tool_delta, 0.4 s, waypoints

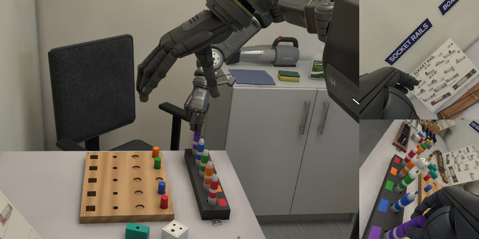R 99 596 1188, -3 100 2, -29 1 -96, 9, tips 16 29 104, 19 52 105, 2 48 104, -9 36 48, -18 35 43. L 17 234 577, 0 100 0, 99 0 13, 81, tips 13 10 103, 18 -89 104, 3 -90 105, -11 -90 102, -24 -88 86. Base. Camera 720, 3 43 90, 100 -7 0

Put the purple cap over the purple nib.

R499499490500500506491t499511496i499493498m503494497r500500500l500500500 L502499499 B500500500
